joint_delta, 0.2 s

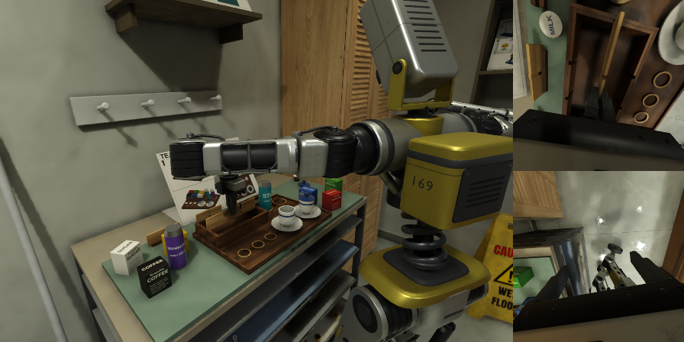R joints 121 95 -108 130 -84 101 -89, 289 -369 197, 0 0 -100, -81 -58 0, 110. L joints 97 78 -109 109 88 -78 -33, 382 379 95, 0 -1 -100, -90 -44 1, 4. Torso joints 454. Base. Camera -416 545 501, 90 -30 -31, -32 -95 -4

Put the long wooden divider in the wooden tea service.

L494496497502491506507499 B500500500
